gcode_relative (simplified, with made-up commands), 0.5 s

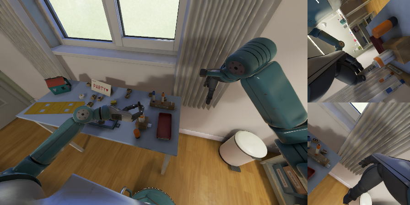R 565 -107 247, 0 0 -100, 100 0 0, 96, tips 15 -12 123, 21 106 124, 4 106 125. L 463 187 163, 92 -34 -21, 34 94 0, 11, tips 15 -34 125, 24 -60 126, 7 -59 126. Base. Camera 167 23 548, 66 20 -73, 29 -96 0

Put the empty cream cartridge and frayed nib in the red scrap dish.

T2 G91 G1 X7.2 Y-14.2 Z73.2 A0.3 B5.2 C1.6 S0.0
